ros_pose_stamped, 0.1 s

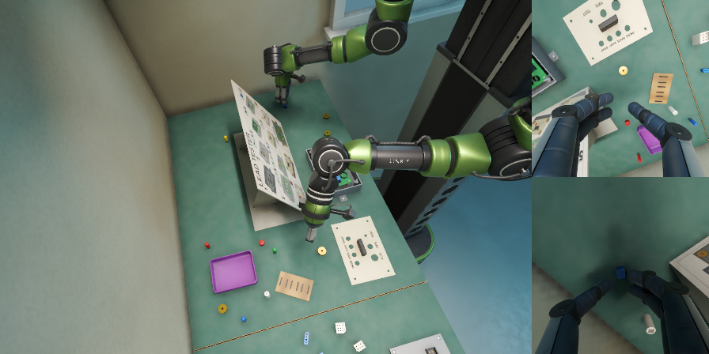R 255 -445 55, 0 0 -100, 68 74 0, 20, tips 0 -19 146, 12 18 146, -12 18 147. L 421 131 168, 0 0 -100, 68 73 0, 20, tips 0 19 145, 12 -18 146, -12 -18 147. Base. Camera 592 390 926, -12 -51 -85, -92 38 -9
right_pose: {position: {x: 0.2551, y: -0.4446, z: 0.0552}, orientation: {x: -0.363, y: -0.932, z: 0.000, w: 0.001}}
right_gripper: {position: 0.0202}
right_thumb: {thumb_x: 0.0000, thumb_y: -0.0193, thumb_z: 0.1456}
right_index: {index_x: 0.0115, index_y: 0.0180, index_z: 0.1465}
right_middle: {middle_x: -0.0115, middle_y: 0.0180, middle_z: 0.1469}
left_pose: {position: {x: 0.4212, y: 0.1311, z: 0.1679}, orientation: {x: -0.365, y: -0.931, z: -0.001, w: 0.000}}
left_gripper: {position: 0.0202}
left_thumb: {thumb_x: 0.0000, thumb_y: 0.0193, thumb_z: 0.1454}
left_index: {index_x: 0.0115, index_y: -0.0179, index_z: 0.1464}
left_middle: {middle_x: -0.0115, middle_y: -0.0181, middle_z: 0.1467}
base: {forward: 0.0000, left: 0.0000, turn_left: 0.000}

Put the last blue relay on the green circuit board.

right_pose: {position: {x: 0.2549, y: -0.4442, z: 0.0466}, orientation: {x: -0.355, y: -0.935, z: 0.000, w: 0.002}}
right_gripper: {position: 0.0206}
right_thumb: {thumb_x: 0.0000, thumb_y: -0.0195, thumb_z: 0.1457}
right_index: {index_x: 0.0115, index_y: 0.0184, index_z: 0.1466}
right_middle: {middle_x: -0.0115, middle_y: 0.0183, middle_z: 0.1469}
left_pose: {position: {x: 0.4212, y: 0.1310, z: 0.1679}, orientation: {x: -0.365, y: -0.931, z: -0.001, w: 0.000}}
left_gripper: {position: 0.0206}
left_thumb: {thumb_x: 0.0000, thumb_y: 0.0191, thumb_z: 0.1453}
left_index: {index_x: 0.0115, index_y: -0.0179, index_z: 0.1463}
left_middle: {middle_x: -0.0115, middle_y: -0.0182, middle_z: 0.1467}
base: {forward: 0.0001, left: 0.0001, turn_left: 0.000}
